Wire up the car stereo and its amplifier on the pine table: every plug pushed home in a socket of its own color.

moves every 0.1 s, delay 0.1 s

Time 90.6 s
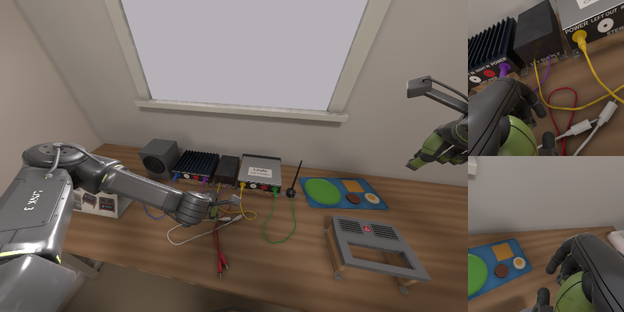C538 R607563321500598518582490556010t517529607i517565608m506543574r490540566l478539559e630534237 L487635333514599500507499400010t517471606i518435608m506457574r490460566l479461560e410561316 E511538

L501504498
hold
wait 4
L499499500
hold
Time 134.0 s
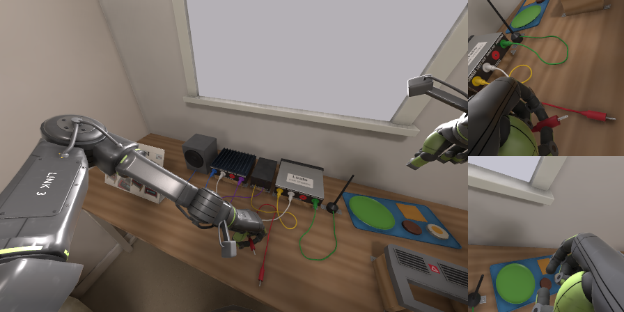C538 R607563321500598518582490556010t517529607i517565608m506543574r490540566l478539559e630534237 L515628305507598484408500460000t518464605i519443607m506455562r490457556l478458551e422548321 E511538

L501492522500482500500
L501494522500481499500
L499496522500481499500
L497498521500481499500
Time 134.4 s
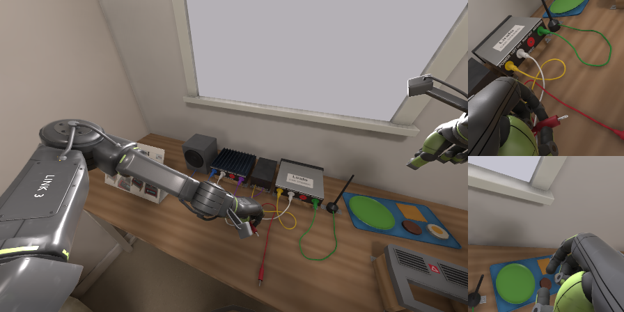C538 R607563321500598518582490556010t517529607i517565608m506543574r490540566l478539559e630534237 L516625315512598486423500436000t518464605i519443607m506455562r490457555l478458551e421550321 E511538

L497499519500482499500
L496501518500482500500
L495502517500481500500
L494503515501481499500e505504503
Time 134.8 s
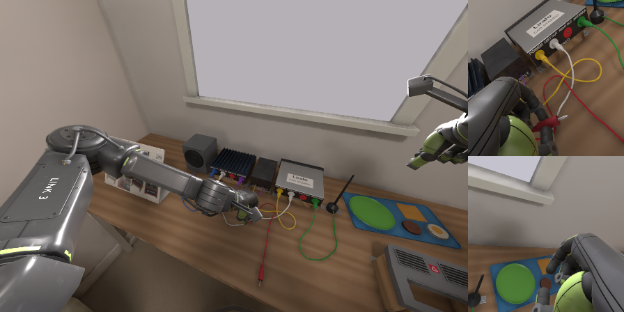C538 R607563321500598518582490556010t517529607i517565608m506543574r490540566l478539559e630534237 L515625326516598490447500415000t518464605i519443607m506455562r490457555l478458551e422555321 E511538

L493503513501482499500e507505502
L492503511500482500500
L491502510500481500500
L491498511501481499500
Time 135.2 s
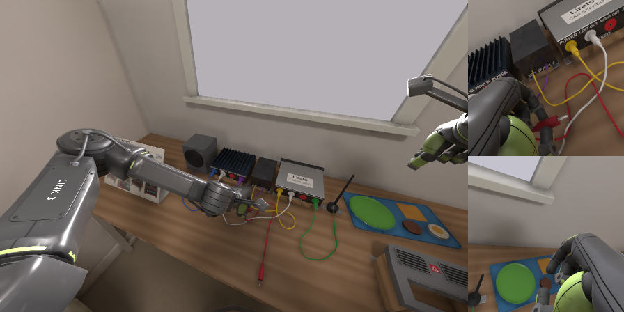C538 R608562321500598518582490556010t517529607i517565608m506543574r490540566l478539559e630534237 L513626331519598495470501405000t518464605i519443607m506455562r490457555l478458551e424556322 E511538

L491498511500482499500
L491496511500482499500
L492495510500481500500
L492494510500481500500
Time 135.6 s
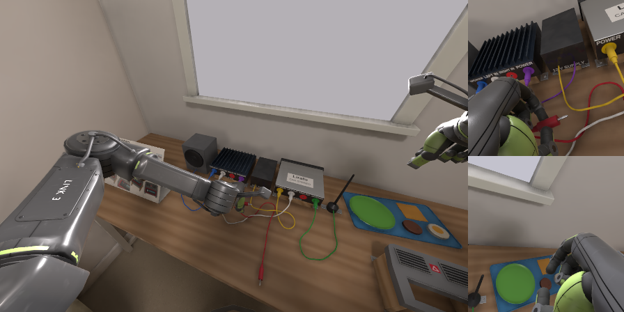C538 R607562321500598518582490556010t517529607i517565608m506543574r490540566l478539559e630534237 L510625337521598501498501400000t518464605i519443607m506455562r490457555l478458551e426557323 E511538

L492492512501482500500
L492492512501482500500
L492493512501481499500
L492494512500481499500
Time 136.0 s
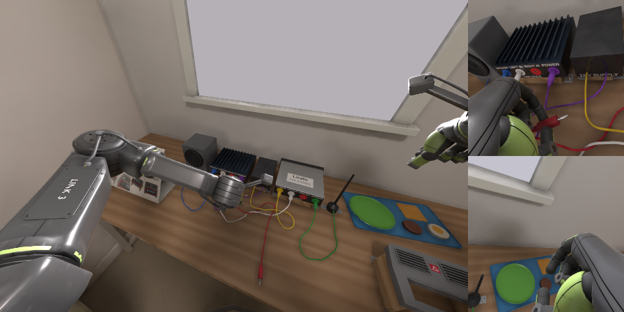C538 R607562321500598518582490556010t517529607i517565608m506543574r490540566l478539559e630534237 L506622343520598508529502404000t518464605i519443607m506455562r490457555l478458551e431557324 E511538

L491496512500482500500
L490497512501482500500
L490500511501481500500
L489503509501481500500
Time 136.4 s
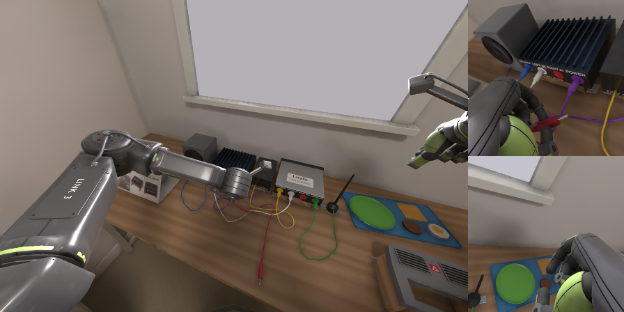C538 R607562321500598518582490556010t517529607i517565608m506543574r490540566l478539559e630534237 L503621348518597513552502414000t518464605i519443607m506455562r490457555l478458551e433558325 E511538

L488506508501481500500
L487509508501482499500e507505501
L487511507501482499500e509498502
L487513506501481500500e510497502
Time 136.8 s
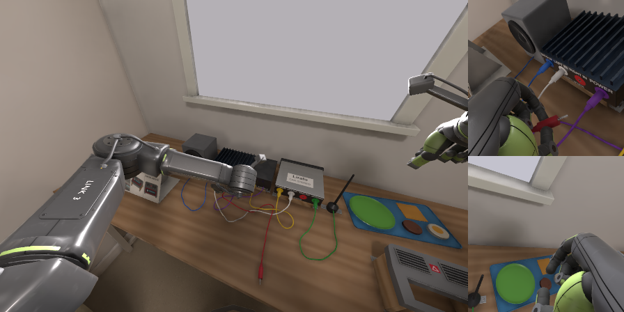C538 R607562321500598518582490556010t517529607i517565608m506543574r490540566l478539559e630534237 L498624352514597519574503433000t518464605i519443607m506455562r490457555l478458551e437561325 E511538

R499499499 L488514505501481500500e512499502
L488514506500482500500e511500502
L491512507500484500500e511504501
L493509507501487500500e511504501
